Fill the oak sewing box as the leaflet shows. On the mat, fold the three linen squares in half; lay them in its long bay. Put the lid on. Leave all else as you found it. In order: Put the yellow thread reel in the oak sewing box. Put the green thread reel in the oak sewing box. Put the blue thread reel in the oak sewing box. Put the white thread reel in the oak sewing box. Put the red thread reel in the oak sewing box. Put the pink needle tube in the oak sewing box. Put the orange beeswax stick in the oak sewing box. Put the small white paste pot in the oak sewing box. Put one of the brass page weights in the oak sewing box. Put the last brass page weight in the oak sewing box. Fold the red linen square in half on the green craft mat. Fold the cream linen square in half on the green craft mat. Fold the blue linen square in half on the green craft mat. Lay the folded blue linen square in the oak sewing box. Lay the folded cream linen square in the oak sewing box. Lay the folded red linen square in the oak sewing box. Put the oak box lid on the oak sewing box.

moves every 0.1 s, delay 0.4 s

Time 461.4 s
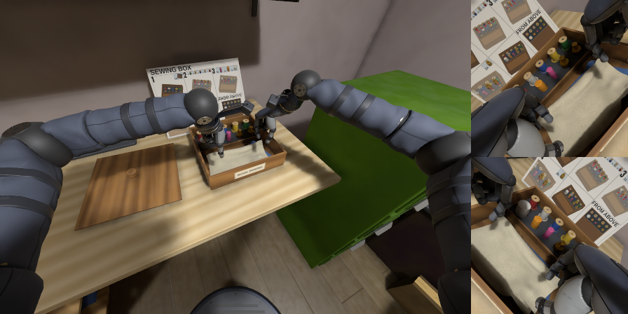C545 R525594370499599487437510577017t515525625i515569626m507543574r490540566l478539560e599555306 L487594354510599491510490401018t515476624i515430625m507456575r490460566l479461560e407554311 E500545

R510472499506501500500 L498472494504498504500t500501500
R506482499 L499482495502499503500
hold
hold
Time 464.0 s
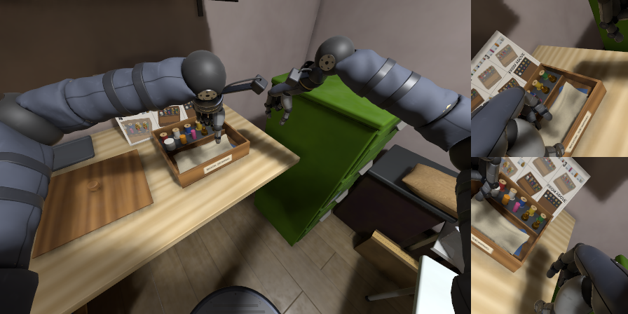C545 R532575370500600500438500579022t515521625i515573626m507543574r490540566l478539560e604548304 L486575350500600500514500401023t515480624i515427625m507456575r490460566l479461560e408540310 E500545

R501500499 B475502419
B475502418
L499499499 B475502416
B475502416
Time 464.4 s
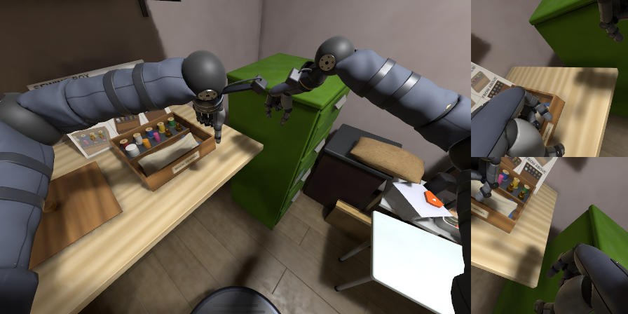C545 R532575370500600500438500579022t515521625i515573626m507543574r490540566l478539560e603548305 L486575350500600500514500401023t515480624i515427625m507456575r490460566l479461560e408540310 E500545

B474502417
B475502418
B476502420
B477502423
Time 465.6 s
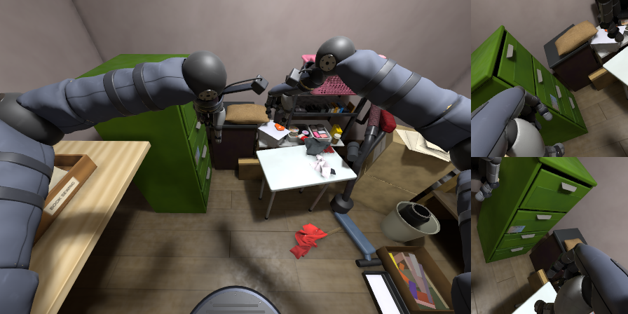C545 R532575370499600500438500579022t515521625i515573626m507543574r490540566l478539560e604548304 L486575350499600500514500401023t515480624i515427625m507456575r490460566l479461560e409540311 E500545

R499500501 B493501476
B495501484
R498500501 L498500500 B498501492
B497501497
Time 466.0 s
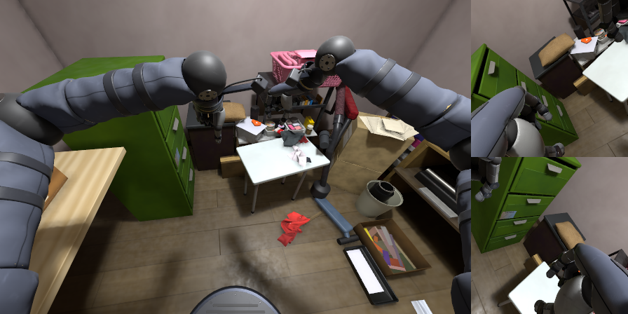C545 R532575370499600500438500579022t515521625i515573626m507543574r490540566l478539560e605548303 L486575350499600500514500401023t515480624i515427625m507456575r490460566l479461560e410540311 E500545

B493501499
B485501500
R501498497 B477501501
B470500504
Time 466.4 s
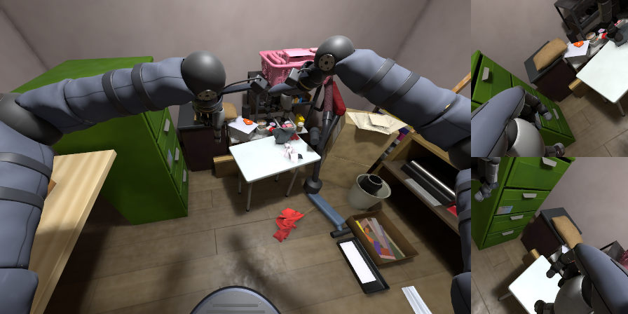C545 R531575370499600500438500579022t515521625i515573626m507543574r490540566l478539560e605548301 L485575350500600500514500401023t515480624i515427625m507456575r490460566l479461560e410540312 E500545

B463500506
B456500505
B450500504
B445500505
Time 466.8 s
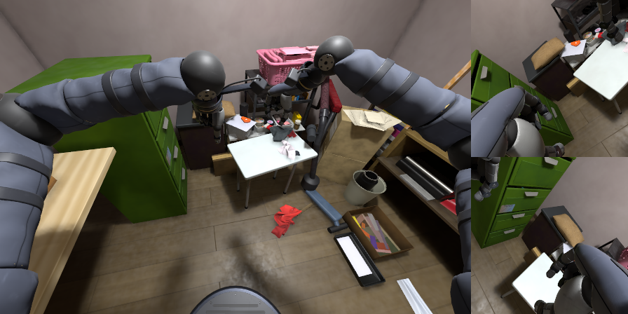C545 R531575370500600500438500579022t515521625i515573626m507543574r490540566l478539560e605548302 L485575350500600500514500401023t515480624i515426625m507456575r490460566l479461560e410540313 E500545

B440500504
B436499504
B433499504
B430499503
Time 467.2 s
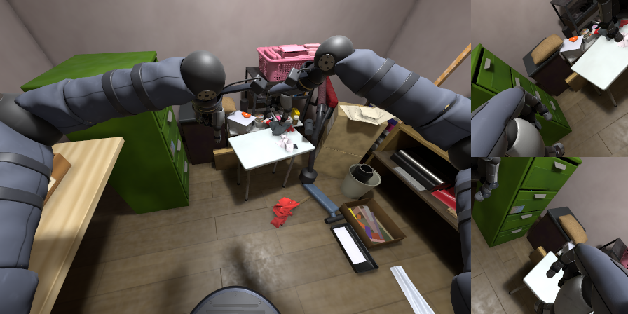C545 R531575370500600500438500579022t515521625i515573626m507543574r490540566l478539560e605548301 L485575350500600500514500401023t515480624i515426625m507456575r490460566l479461560e410541311 E500545

B428499501
B427499501
B428499500
B429499499
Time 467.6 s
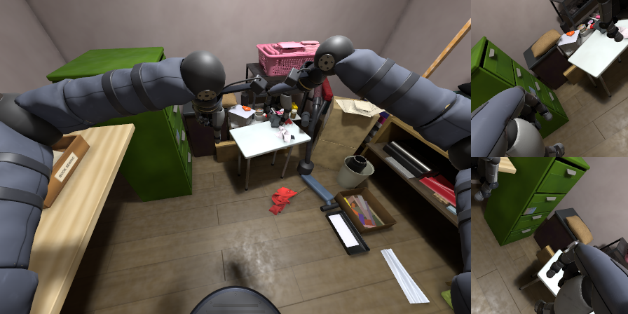C545 R531575370500600500438500579022t515521625i515573626m507543574r490540566l478539560e606548301 L486575350500600500514500401023t515480624i515426625m507456575r490460566l479461560e411541311 E500545

B430499499
B432500499
L500500500 B435500498
B439500499
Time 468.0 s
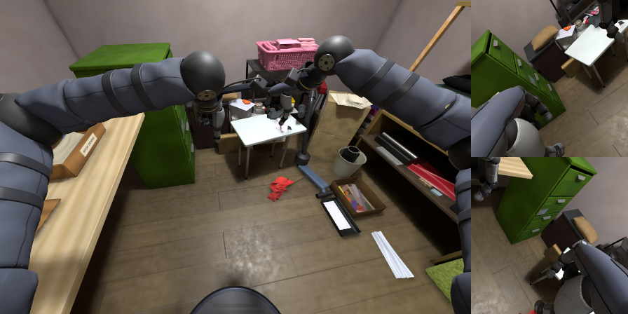C545 R531575370500600500438500579022t515521625i515573626m507543574r490540566l478539560e605548301 L486575350500600500514500401023t515480624i515426625m507456575r490460566l479461560e410541312 E500545

B444500500
B450500500
B456500500
B462500500
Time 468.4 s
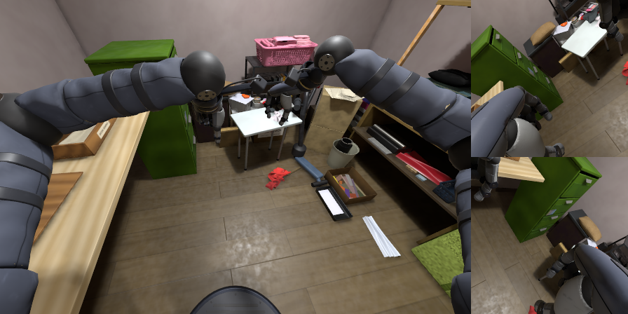C545 R531575370500600500438500579022t515521625i515573626m507543574r490540566l478539560e605548302 L485575350500600500514500401023t515480624i515426625m507456575r490460566l479461560e410541312 E500545

B469500500
B476500500
B483500500
B491500500
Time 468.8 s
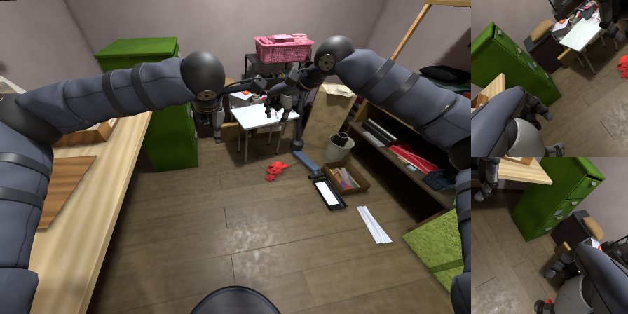C545 R531575370500600500438500579022t515521625i515573626m507543574r490540566l478539560e605548304 L485575350500600500514500401023t515480624i515426625m507456575r490460566l479461560e410541314 E500545

B498500501
B500500505
B500500512
B500500519
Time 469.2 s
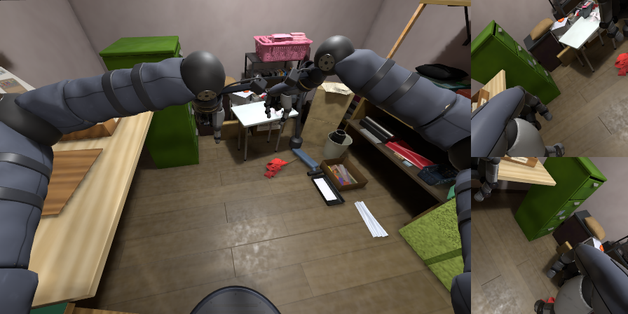C545 R531575370500600500438500579022t515521625i515573626m507543574r490540566l478539560e605548302 L485575350500600500514500401023t515480624i515426625m507456575r490460566l479461560e410541313 E500545

B501500526
R498500500 L498500500 B500500533
B500500539
B500500545
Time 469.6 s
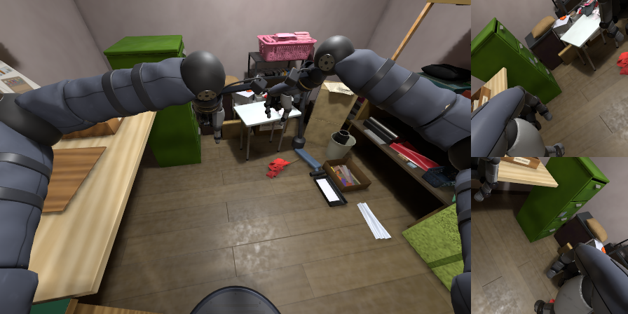C545 R531575370499600500438500579022t515521625i515573626m507543574r490540566l478539560e606548300 L485575350499600500514500401023t515480624i515426625m507456575r490460566l479461560e411541312 E500545

R499499499 B500500550
B500500555
R499499500500499499500 B500500560
B500500566
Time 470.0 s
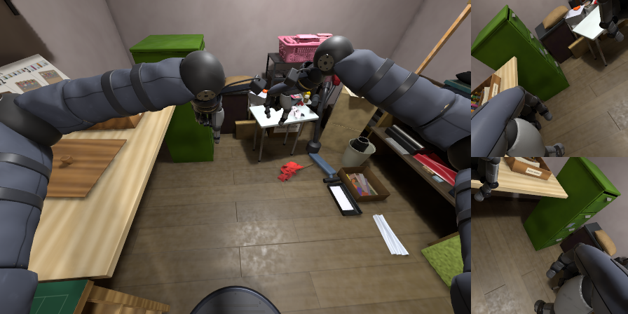C545 R531575370500600500438500579022t515521625i515573626m507543574r490540566l478539560e606548299 L485575350500600500514500401023t515480624i515426625m507456575r490460566l479461560e411541313 E500545

R499500500 L499500499 B500500570
B500500573
B500500576
B500500579
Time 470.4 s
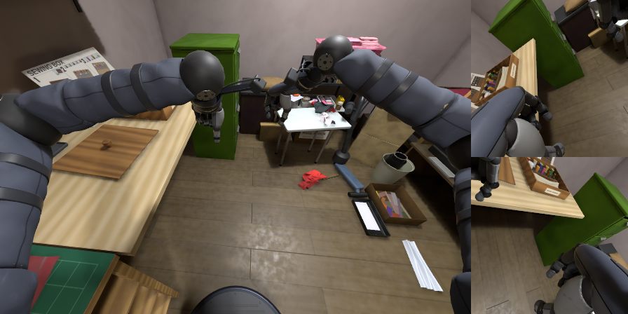C545 R531575370500600500438500578022t515521625i515573626m507543574r490540566l478539560e605548301 L485575350500600500514500401023t515480624i515426625m507456575r490460566l479461560e410541311 E500545

B500500582
L499500500 B500500584
B500500585
R499499499 B500500586
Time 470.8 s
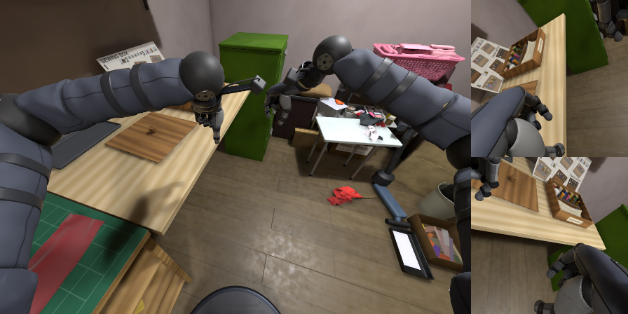C545 R531575370500600500438500578022t515521625i515573626m507543574r490540566l478539560e605548302 L485575350500600500514500401023t515480624i515426625m507456575r490460566l479461560e410541311 E500545

B499500587
B499500586
L500499499 B500500585
B500500584
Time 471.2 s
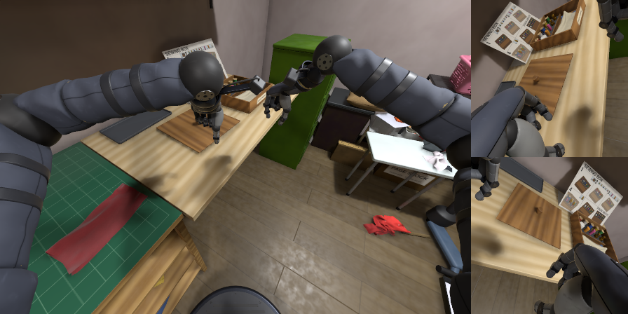C545 R531575370500600500438500578022t515521625i515573626m507543574r490540566l478539560e605548301 L485575350500600500514500401023t515480624i515426625m507456575r490460566l479461560e410541311 E500545

B500500583
R500500500 B500500580
B500500577
B500500573
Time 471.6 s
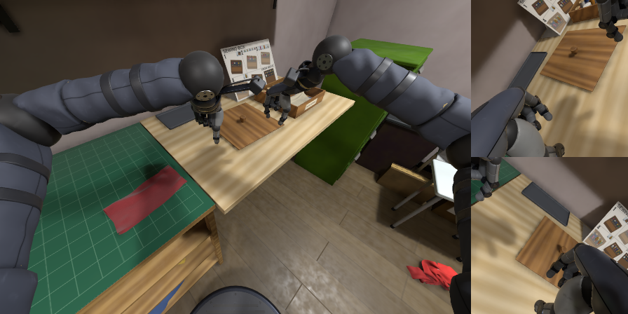C545 R531575370500600500438500578022t515521625i515573626m507543574r490540566l478539560e605548302 L485575350500600500514500401023t515480624i515426625m507456575r490460566l479461560e410541311 E500545

B500500569
R501500499 B500500565
B500500561
B500500556
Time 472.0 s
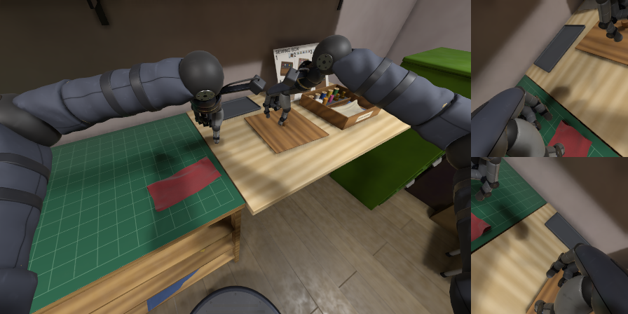C545 R531575370500600500438500578022t515521625i515573626m507543574r490540566l478539560e607548299 L485575350500600500514500401023t515480624i515426625m507456575r490460566l479461560e412541314 E500545

L501500500 B500500550
R501500500 B500500545
B500500539
B500500533
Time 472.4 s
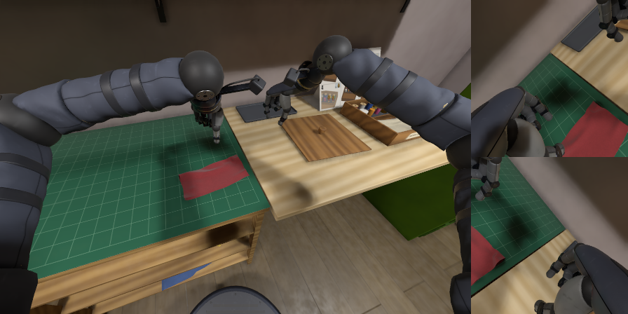C545 R531575370500600500438500578022t515521625i515573626m507543574r490540566l478539560e607548299 L485575350500600500514500401023t515480624i515426625m507456575r490460566l479461560e412541313 E500545

B500500526
B500500519
R502499500 L501500500 B500500513
L502500500
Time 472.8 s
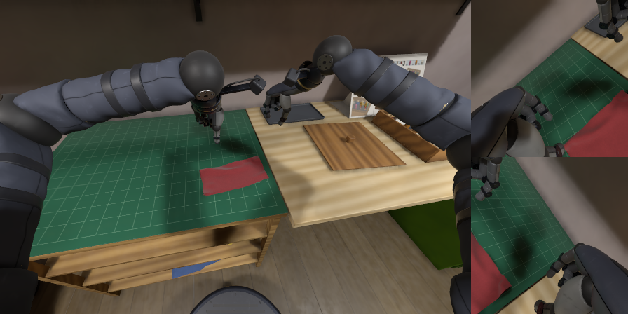C545 R531575370500600500438500578022t515521625i515573626m507543574r490540566l478539560e606548300 L485575350500600500514500401023t515480624i515426625m507456575r490460566l479461560e411541312 E500545

R501500499
hold
hold
hold
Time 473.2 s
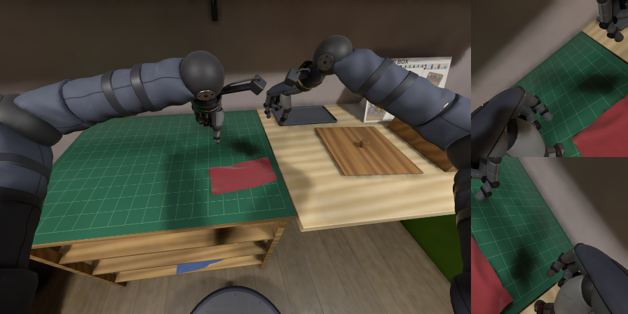C545 R531575370500600500438500578022t515521625i515573626m507543574r490540566l478539560e605548301 L485575350500600500514500401023t515480624i515426625m507456575r490460566l479461560e410541311 E500545

R498510500500501500500 L498510502500501500500
R497520500500502500500 L497520504500502500500
R497526501499503500500 L497525506499503500500
R497525501499503500500 L497524506499503500500
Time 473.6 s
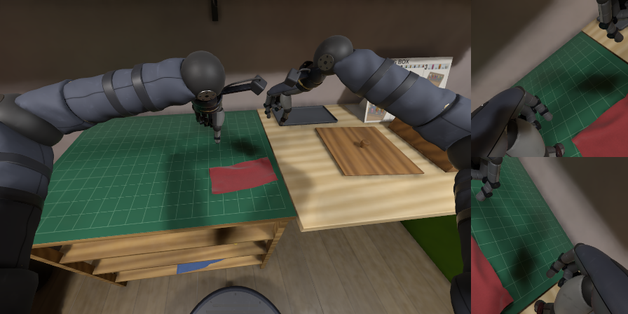C545 R531575370500600500438500578022t515521625i515573626m507543574r490540566l478539560e605548301 L485575350500600500514500401023t515480624i515426625m507456575r490460566l479461560e410541312 E500545

R496525500500503500500 L497524505500503500500
R496524500500503499500 L497525505500503500500
R497524500500503499500 L497524505500503499500
R497524500500503500500 L497524505500503499500
